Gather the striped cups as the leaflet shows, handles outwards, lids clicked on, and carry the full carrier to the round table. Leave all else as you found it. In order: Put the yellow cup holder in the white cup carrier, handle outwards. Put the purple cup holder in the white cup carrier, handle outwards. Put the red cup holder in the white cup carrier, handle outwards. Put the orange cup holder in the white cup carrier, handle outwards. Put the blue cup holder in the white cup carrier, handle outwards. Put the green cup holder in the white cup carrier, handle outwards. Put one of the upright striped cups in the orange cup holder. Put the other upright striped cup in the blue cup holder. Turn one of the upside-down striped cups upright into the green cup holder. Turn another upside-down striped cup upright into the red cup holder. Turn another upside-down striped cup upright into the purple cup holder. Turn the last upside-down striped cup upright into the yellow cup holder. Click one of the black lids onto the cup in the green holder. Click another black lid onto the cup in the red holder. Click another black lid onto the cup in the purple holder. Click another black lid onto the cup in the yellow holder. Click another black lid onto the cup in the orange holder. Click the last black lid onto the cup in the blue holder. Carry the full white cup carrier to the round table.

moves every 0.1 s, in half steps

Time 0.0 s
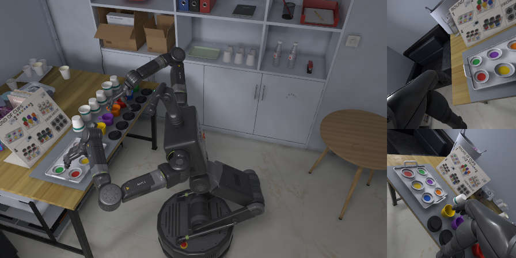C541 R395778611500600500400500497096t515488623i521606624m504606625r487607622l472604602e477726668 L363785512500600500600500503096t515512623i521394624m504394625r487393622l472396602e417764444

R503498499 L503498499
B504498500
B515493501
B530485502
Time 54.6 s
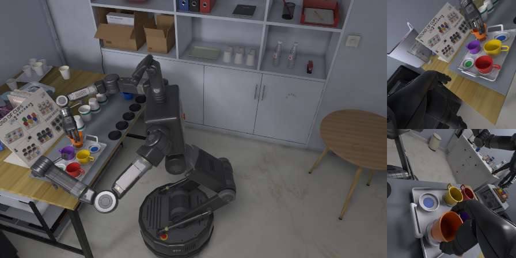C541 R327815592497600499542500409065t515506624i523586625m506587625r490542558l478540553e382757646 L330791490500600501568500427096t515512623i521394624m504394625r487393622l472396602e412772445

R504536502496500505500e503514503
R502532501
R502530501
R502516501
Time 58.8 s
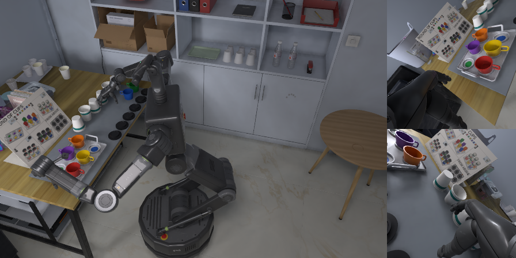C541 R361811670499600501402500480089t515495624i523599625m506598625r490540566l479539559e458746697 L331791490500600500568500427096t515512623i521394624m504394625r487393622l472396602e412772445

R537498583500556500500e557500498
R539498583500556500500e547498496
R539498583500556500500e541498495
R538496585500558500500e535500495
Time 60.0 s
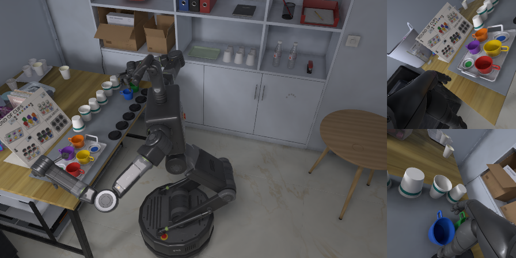C541 R381810716500600500435500576089t515495624i523599625m506598625r490540566l479539559e475745695 L331791490500600500568500427096t515512623i521394624m504394625r487393622l472396602e412772445

hold
R502498501501502498500
hold
hold
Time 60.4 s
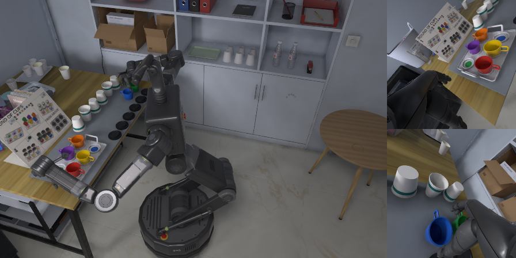C541 R382810719500600500439500579089t515495624i523599625m506598625r490540566l479539559e475745695 L331791490500600500568500427096t515512623i521394624m504394625r487393622l472396602e412772445

hold
hold
R500496496
R498496495e500508500
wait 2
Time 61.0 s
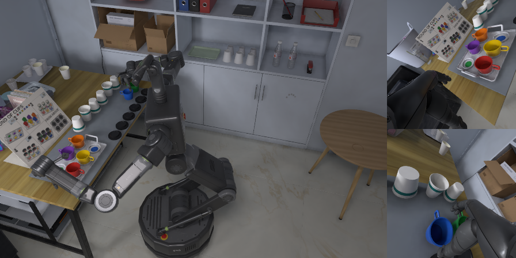C541 R382810718500600500439500579089t515495624i523599625m506598625r490540566l479539559e475746695 L331791490500600500568500427096t515512623i521394624m504394625r487393622l472396602e411772445

hold
hold
R502512496500506500500
R502526494500510500500
R502542494500512500500
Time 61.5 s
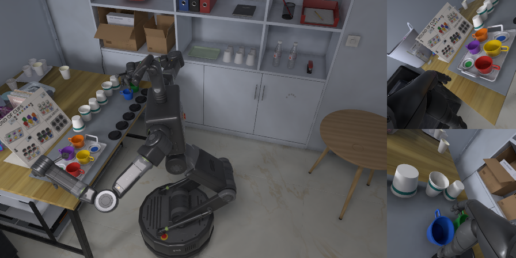C541 R382812718500600500441500581089t515495624i523599625m506598625r490540566l479539559e474746695 L331790490500600500568500427096t515512623i521394624m504394625r487393622l472396602e412772445

R502548494502510501500
R502544496502508501500
R502532496
R501516498500500500500
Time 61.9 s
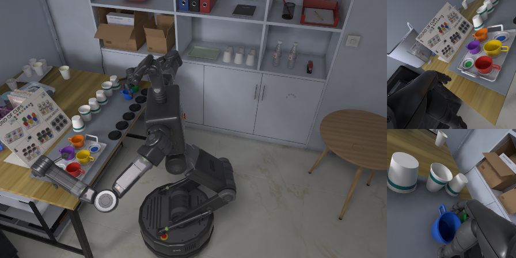C541 R382822717500600500446500584089t515495624i523599625m506598625r490540566l479539559e470746696 L331791490500600500568500427096t515512623i521394624m504394625r487393622l472396602e412772445

hold
hold
hold
Rt500507500i500494500m500495500
Rt500512500i500489500m500489500
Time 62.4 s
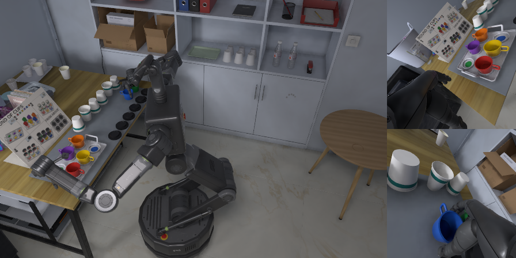C541 R382823717500600500446500584081t515499624i523595626m506595625r490540566l479539559e470746696 L331791490500600500568500427096t515512623i521394624m504394625r487393622l472396602e412772445

Rt500511500i500489500m500489500
Rt500510501i500495501m500495500r500500499l500500499
Rt501525498i499488500m500489498r500500497l500500498
Rt502530496i499486499m500486497l501500497
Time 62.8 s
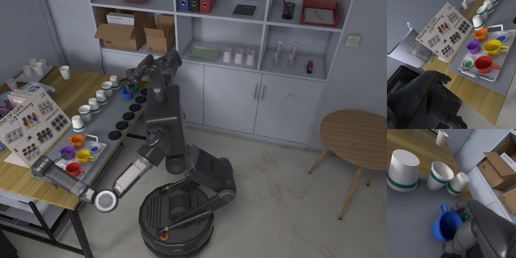C541 R382823717500600500446500584064t515508625i523588626m506588625r490540564l478539558e470746696 L331791490500600500568500427096t515512623i521394624m504394625r487393622l472396602e412772445

R501488498t503535494i499482499m499482497r500500497
R501472498t502530495i499484499m499485498r500500497l501501497
R496460483500490500500t501522498i499489500m500489499r500500497
R492460458500474500500t500514499i500493500m500494500r500500497l500500498
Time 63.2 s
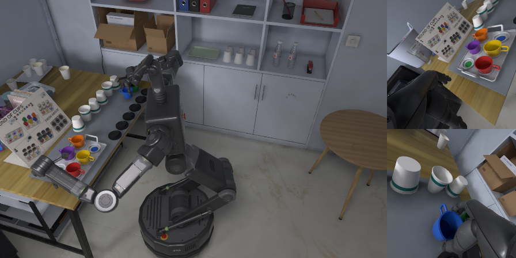C541 R382818715500600500442500581062t515510625i523587626m506587625r490540560l479540555e472745696 L331791490500600500568500427096t515512623i521394624m504394625r487393622l472396602e411772445

R486466436500458500500t500509500i500496500m500496500r500500497l500500498
R483476421500450500500t500505500i500497500m500497500l500501498e519504497
R481484416500446500500t500503500i500498500m500498500r500501498l500501498
R479488414499444502500t501506500i500497500m500497500l500501499
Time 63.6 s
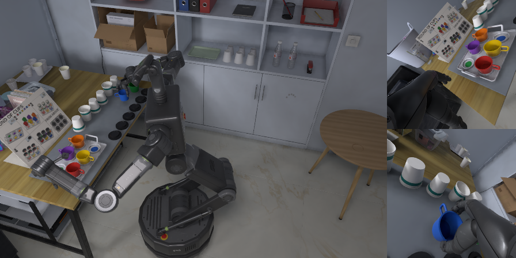C541 R378814700500600501418500557065t515507625i523587626m506587625r490540558l479541552e475746695 L331790490500600500568500427096t515512623i521394624m504394625r487393622l472396602e412772445

R483490415500444500500t501512499i500494500m500494499r499502499l500501499
R483490415500444500500t501518499i500492500m500492499
R481488414500444500500i499491500m500491499
R479490414497444501500t501518499i499490500m500490499r500501499
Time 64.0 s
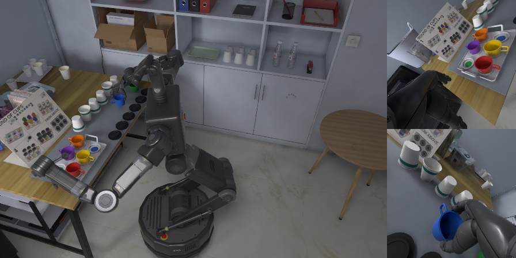C541 R374812683500600501402500521063t515509625i524587626m507587625r490542557l478542551e473744695 L331791490500600500568500427096t515512623i521394624m504394625r487393622l472396602e412772445

R481490414497444501500t501516499i499491500m500491499
R481490414500444500500t500514499i500492500m500493499r500501499
R481488414500444500500t500513499i500493500
R481488416500444500500t500511499i500494500m500494499
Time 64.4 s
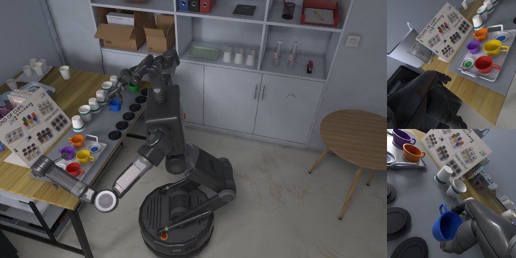C541 R371810666500600500402500481063t515508625i524587626m507586625r490543556l478542551e467744696 L331791490500600500568500427096t515512623i521394624m504394625r487393622l472396602e412772445

R481488416500444500500
R481490416500444500500t501510500i499495500m499495500
R481490414498444499500t501509500i499496500m499496500
R483490415498444499500t501508500i500497500m500497500
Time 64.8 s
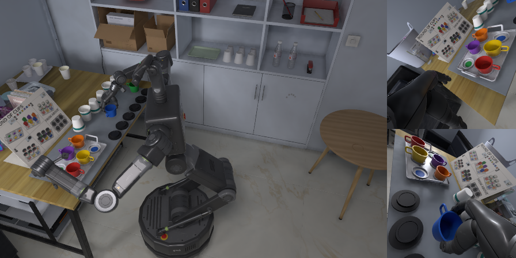C541 R366809649500600500416500445064t515507624i523587626m506587625r490543556l478542551e456746697 L331791490500600500568500427096t515512623i521394624m504394625r487393622l472396602e412772445

R483488415500444500500i500496500
R481488414499444502500t500509500m500496500
R481488414499444502500t500510500i500495500m500495500e417504487
R481490414500444500500t500511500
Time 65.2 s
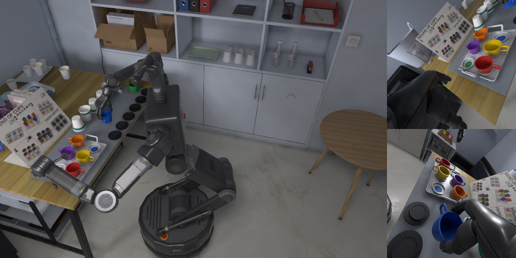C541 R363807632500600500444500417064t515507625i524587626m506587626r490543556l478542551e441748695 L331791490500600500568500427096t515512623i521394624m504394625r487393622l472396602e412772445

R481490416500444500500t500512499i500494500m500494499
R482492417500444500500
R483492415500444500500i499494500
R483494415500444500500t501511500
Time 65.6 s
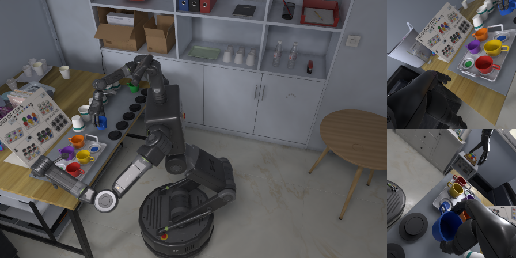C541 R359806615500600500481500402064t515508624i524587626m507587625r490543556l478542551e422749688 L330791490500600500568500427096t515512623i521394624m504394625r487393622l472396602e412772445

R483496415499444502500t501508500i499496500m500496500
R482498417499446502500t501507500i500497500m500497500
R482498417500446500500t500506500r500500501l500500501e411508428
R482498417500446500500r500499502e414504421
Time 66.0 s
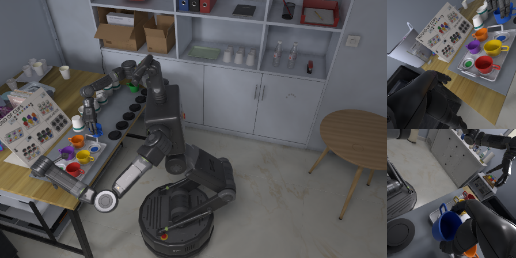C541 R355806598500600500519500402065t515507624i524587626m507587626r490543557l478542552e404751676 L330791490500600500568500427096t515512623i521394624m504394625r487393622l472396602e412772445

R484498420500446500500l501499501e419506414
R485506427500452500500t500508500i500496500e432510418
R490516446500464500500t500510500i500495500m500496499r500501499
R495526470499480502500m500495499l500501499
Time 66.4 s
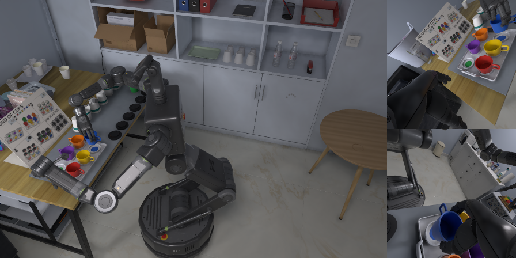C541 R352807585501600500546500411065t515507624i524587625m507587626r490542558l479541553e390753660 L330791490500600500568500427096t515512623i521394624m504394625r487393622l472396602e412772445

R499524491499492502500r500501498
hold
R502502501
hold
hold
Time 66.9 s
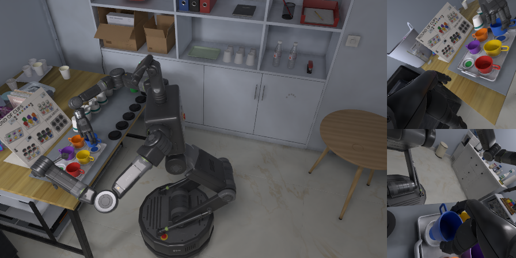C541 R351811584500600500549500413064t515507624i524587625m507587625r490543556l478542551e389755658 L331791490500600500568500427096t515512623i521394624m504394625r487393622l472396602e412772445

Rt501508500i499496500m499496500
hold
R503496503
Rt500509500
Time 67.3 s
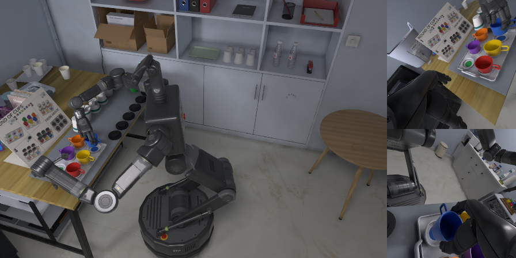C541 R352811584500600500549500413065t515507624i523587625m506587625r490543556l478542551e389755659 L331791490500600501568500427096t515512623i521394624m504394625r487393622l472396602e412772445

R503498503
hold
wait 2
R502514501
R501530503499500502500
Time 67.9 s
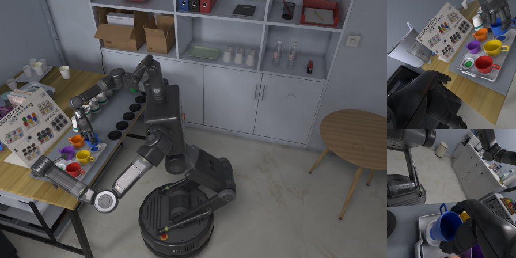C541 R352811584500600500549500413065t515507624i523587625m506587625r490543556l478542551e389755659 L330791490500600501568500427096t515512623i521394624m504394625r487393622l472396602e412772445

R501540503498500504500
R501538503
R502532501
R504528502
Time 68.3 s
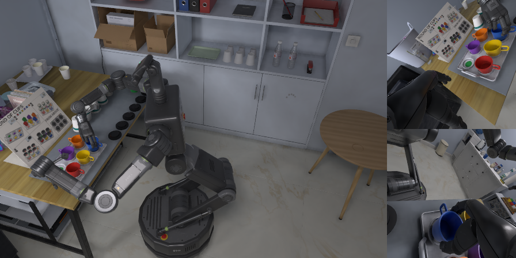C541 R351820584498600499549500413065t515507624i523587625m506587625r490543556l478542551e390759659 L330791490500600500568500427096t515512623i521394624m504394625r487393622l472396602e412772445

R502516501e499502497
hold
hold
hold
Rt499507500i500497500m500497500
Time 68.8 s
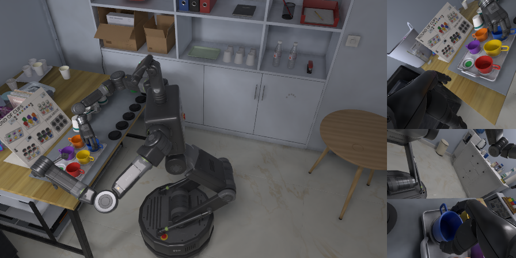C541 R351822584498600499549500413065t515507624i523587625m506587625r490543556l478542551e389759658 L331791490500600501568500427096t515512623i521394624m504394625r487393622l472396602e412772445

Rt500502500i500499500m500499500
Rt500499500i500501500m500501500
Rt501499500i500501500m500501500
Rt500498500i500502500m500502500
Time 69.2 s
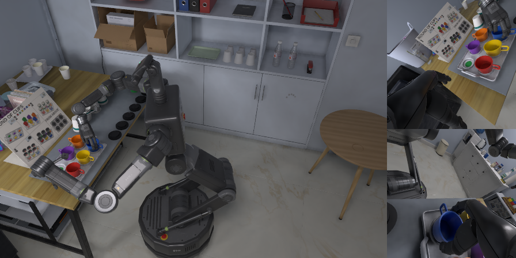C541 R352822584498600499549500413068t515505624i523588625m506588626r490543556l478542551e389759658 L330791490500600500568500427096t515512623i521394624m504394625r487393622l472396602e412772445

Rt500498500i500503500m500503500
Rt500494500i500505500m500505500r500499501l500499501
Rt500490500i500509500m500509500r500498504l500498504
Rr500499503l500499504
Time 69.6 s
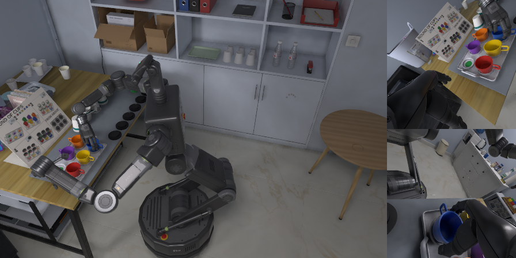C541 R352822584498600499549500413084t515497624i523597626m506596626r490541559l478540554e389759658 L331791490500600500568500427096t515512623i521394624m504394625r487393622l472396602e412772445

Rr500499507l500499502
R502496501t500499500l500500502
R502482501
R502464505r500500502
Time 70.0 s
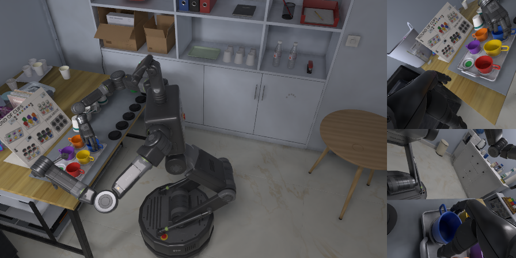C541 R352821584498600499549500413089t515494624i523599625m506598626r490540565l478540556e389759658 L330791490500600501568500427096t515512623i521394624m504394625r487393622l472396602e412772445

R508448523500506500500l501500502
R513444547500516500500
R521458580500524500500
R526480604498530499500l500500501e573482584
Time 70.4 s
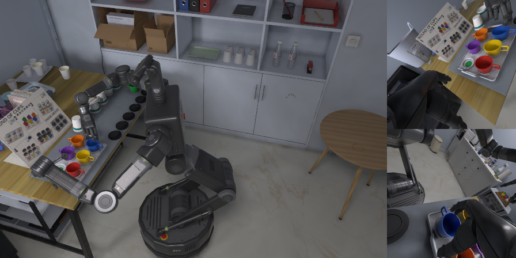C541 R354811596498600499539500408089t515494624i523599625m506598626r490540566l479540558e396755668 L331791490500600501568500427096t515512623i521394624m504394625r487393622l472396602e412772445

R529494614499534497500e586484585
R528496615501536498500l500499501e592486577
R529498614500536500500e594492567
R531498614500536500500e597490559
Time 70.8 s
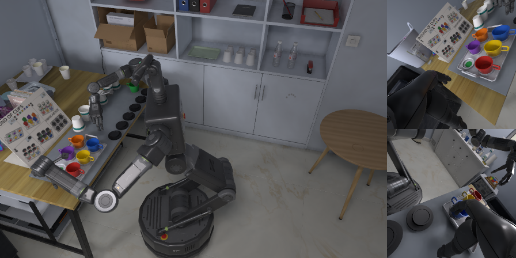C541 R360810619498600499514499401089t515494624i523599625m506598626r490540566l478539559e414752684 L331791490500600500568500427096t515512623i521394624m504394625r487393622l472396602e412772445

R531500614501536498500e594490550
R529498614501534498500e593484543
R527498613500534500500
R528498611500534500500
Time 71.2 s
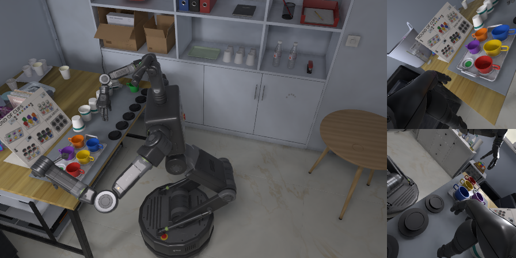C541 R365811639498600500493499400089t515494624i523599625m506598626r490540566l478539559e433749693 L331791490500600500568500427096t515512623i521394624m504394625r487393622l472396602e411773445

R529496614501534498500
R531498614501536498500
R529498612500536500500
R529498612500536500500
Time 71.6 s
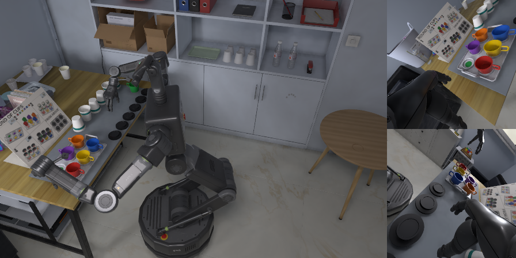C541 R370811662499600499468499405089t515494624i523599625m506598626r490540566l478539559e450747696 L331791490500600500568500427096t515512623i521394624m504394625r487393622l472396602e411772445

R529498614503534499500
R527498613503534499500
R529498614500534500500
R529496612500536500500
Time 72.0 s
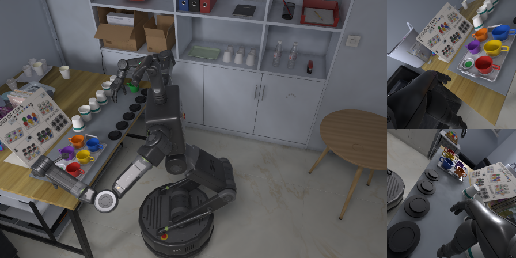C541 R377811689499600500444499417089t515494624i523599625m506598626r490540566l478539559e460745697 L331791490500600500568500427096t515512623i521394624m504394625r487393622l472396602e411773445

R529496614500536500500
R529498614501536498500
R529498614501536498500
R529498612502534501500
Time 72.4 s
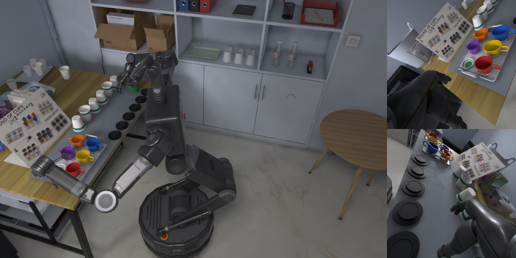C541 R382810712500600499425499434089t515494624i523599625m506598626r490540566l478539559e464744696 L331791490500600500568500427096t515512623i521394624m504394625r487393622l472396602e411773445

R529498612502534501500
R528498609500534500500
R525496601501532498500
R521496586503528499500
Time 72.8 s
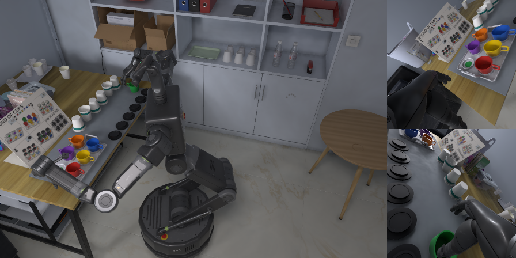C541 R388810734500600499412500453089t515494624i523599625m506598626r490540566l478539559e462745697 L331791490500600500568500427096t515512623i521394624m504394625r487393622l472396602e411773445

R516498565503522499500
R511498541500514500500
R507498520
R501496507502502501500
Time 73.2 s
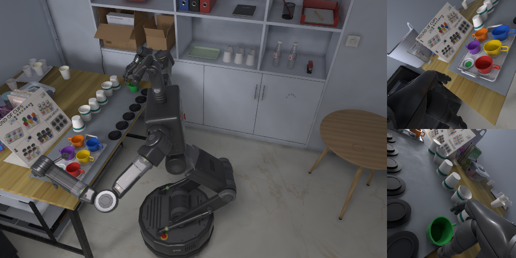C541 R390810742500600499408499461089t515494624i523599625m506598626r490540566l478539559e458746697 L331791490500600500568500427096t515512623i521394624m504394625r487393622l472396602e411773445

hold
hold
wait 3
R500498496
hold
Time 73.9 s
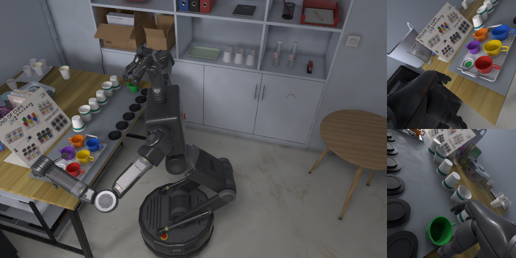C541 R389810742500600500408500461089t515494624i523599625m506598626r490540566l478539559e458746697 L331791490500600500568500427096t515512623i521394624m504394625r487393622l472396602e411773445

hold
hold
R503510497
R504526495
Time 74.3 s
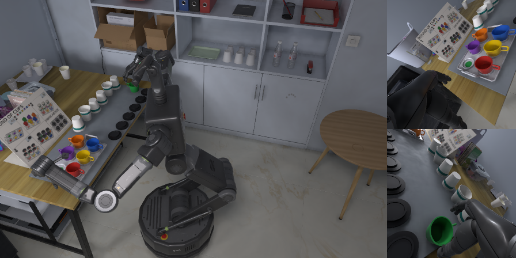C541 R390812742500600500408500461089t515494624i523599625m506598626r490540566l478539559e458746697 L331791490500600500568500427096t515512623i521394624m504394625r487393622l472396602e411773445

R504542495
R503548497
R503542497
R501532498
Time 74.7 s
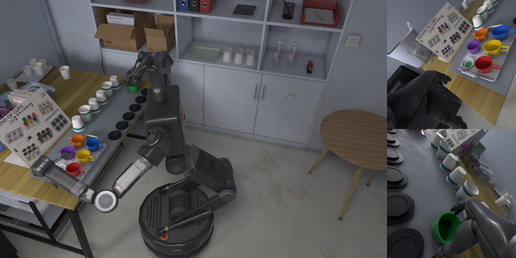C541 R390821741500600500408500461089t515494624i523599625m506598626r490540566l478539559e455747697 L331791490500600500568500427096t515512623i521394624m504394625r487393622l472396602e411773445

R501516498
hold
hold
hold
Rt500506500i500495500m500495500
